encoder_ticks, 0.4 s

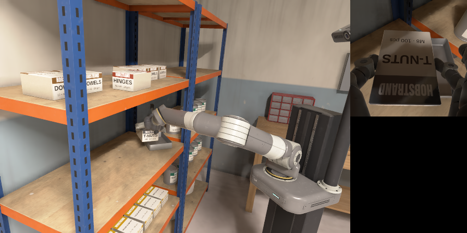R joints -16 66 -83 94 30 31 115, 546 -547 137, 1 -85 -53, -100 0 -1, 91, tips 0 -62 176, 30 94 176, 0 52 178, -30 95 176. Torso joints 732. Camera 903 672 592, -38 -88 -29, -92 38 6
1870,2793,1107,3123,2394,2401,3360,91,0,-62,176,30,94,176,0,52,178,-30,95,176,732

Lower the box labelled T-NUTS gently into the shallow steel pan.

1957,2715,1173,3161,2433,2283,3285,76,0,-31,173,30,94,176,0,4,165,-30,95,176,732
